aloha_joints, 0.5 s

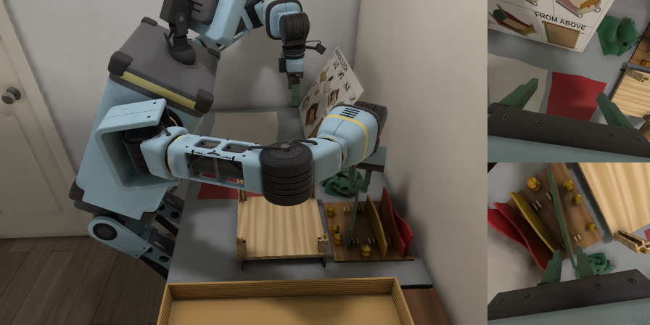R joints 127 34 -98 86 -85 86 -17, 577 -187 878, 0 0 -100, -94 35 0, 26. L joints 146 35 -95 112 112 -92 76, 437 130 1010, -1 1 -100, -1 -100 -1, 110. Torso joints 351. Base. Camera 318 -961 1527, -4 81 -58, 100 0 -7
[2.541, 0.615, -1.657, 1.954, 1.961, -1.601, 1.319, 1.00, 2.212, 0.585, -1.709, 1.507, -1.480, 1.496, -0.296, 0.24, 0.351, 0.000, 0.000, 0.000]

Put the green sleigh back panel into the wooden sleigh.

[2.541, 0.615, -1.656, 1.954, 1.961, -1.601, 1.319, 1.00, 2.139, 0.581, -1.732, 1.500, -1.535, 1.429, -0.294, 0.24, 0.351, 0.000, 0.000, 0.000]
